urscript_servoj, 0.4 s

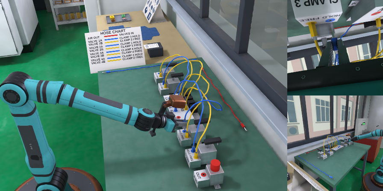R joints -17 -5 119 79 25 -91, 693 296 103, 63 63 -44, -71 71 0, 13. Base. Camera 939 -778 1001, -31 77 -55, 94 34 -7
servoj([-0.3042, -0.0874, 2.0776, 1.3834, 0.4360, -1.5965])
rq_move(226)
set_base([0.000, 0.000, 0.0000])

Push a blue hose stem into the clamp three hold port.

servoj([-0.3041, -0.0805, 2.0921, 1.4298, 0.4328, -1.6478])
rq_move(255)
set_base([0.000, 0.000, -0.0001])
